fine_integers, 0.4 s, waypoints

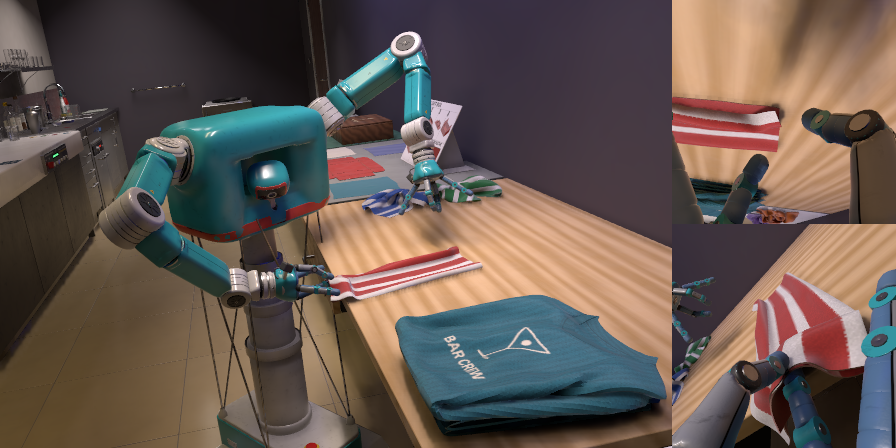R 400 -112 839, 51 85 -10, -6 -8 -99, 0, tips 0 -4 125, 82 0 119, 0 7 128, -76 0 122. L 421 289 906, 37 -20 -90, -36 87 -34, 39, tips 0 26 123, 96 0 108, 0 -26 123, -96 0 108. Base. Camera 1358 -986 1357, -69 66 -29, 71 70 -11
39972,-11171,83941,-16236,4605,-4021,0,0,-406,12492,8235,0,11922,0,686,12805,-7566,0,12152,42089,28947,90625,-6145,27128,-4098,3909,0,2629,12340,9631,0,10807,0,-2619,12329,-9641,0,10841,0,0,0

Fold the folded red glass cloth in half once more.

40145,-10894,84821,-16889,4695,-3830,0,0,2931,9532,8489,0,11747,0,-4420,7897,-7566,0,12153,42091,28947,90639,-6219,27201,-4095,3864,0,2574,12332,9638,0,10799,0,-2603,12323,-9655,0,10847,-4,-2,5
